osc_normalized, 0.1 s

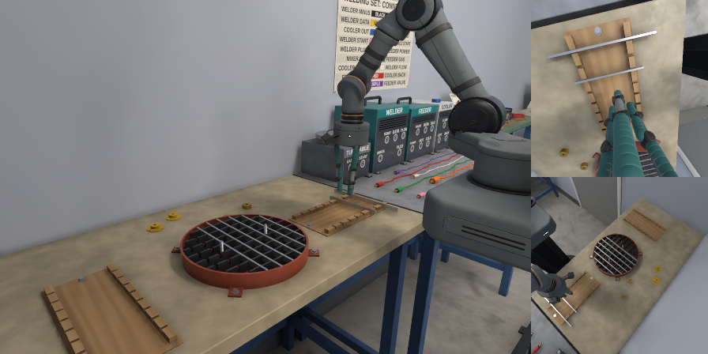R 479 -48 86, 0 0 -100, -86 -50 0, 28. Base. Camera -124 810 440, 72 -63 -30, -66 -75 -1

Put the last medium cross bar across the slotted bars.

[-0.006, -0.145, 0.001, 0.003, 0.010, -0.013, 0.57, 0.000, 0.000, 0.000]
